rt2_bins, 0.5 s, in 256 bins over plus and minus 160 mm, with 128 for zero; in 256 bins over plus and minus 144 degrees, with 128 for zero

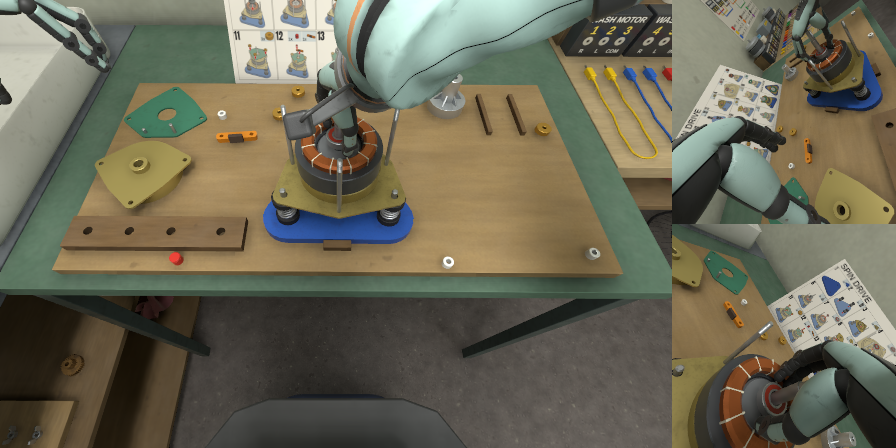R 488 -4 957, 2 -3 -100, 94 33 1, 39, tips 13 13 104, 20 65 105, 5 65 105. L 501 298 1025, 0 0 -100, -57 83 0, 81, tips 15 9 104, 20 -87 105, 5 -89 105. Base. Head 0 46. Camera 202 2 1241, 49 0 -87, 0 -100 0

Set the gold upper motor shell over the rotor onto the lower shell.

0 128 128 148 128 128 128 130 128 128 128 128 128 128 128 128 128 132 129 108 128 128 135 41 127 116 129 128 136 129 128 135 128 128 128 128 128 128
